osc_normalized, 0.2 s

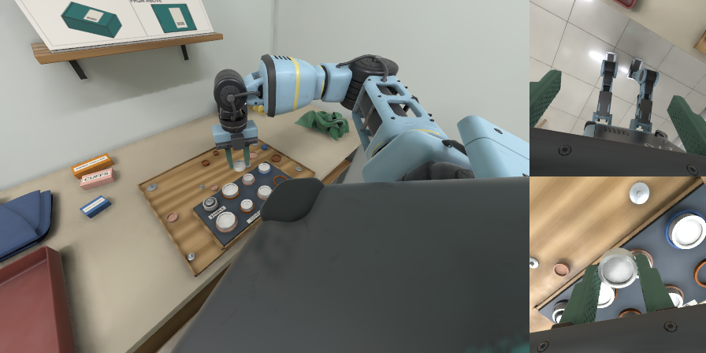R 455 -382 85, 1 1 -100, -67 -75 -1, 37. L 345 122 320, 0 0 -100, 0 -100 0, 110. Base. Head -60 45. Camera 179 -70 436, 36 -61 -71, -86 -51 0

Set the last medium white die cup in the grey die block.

[-0.273, -0.104, -0.004, 0.000, 0.000, 0.000, 0.39, 0.000, 0.000, 0.000, 0.000, 0.000, 0.000, -1.00, 0.000, 0.000, 0.000, 0.000, 0.000]
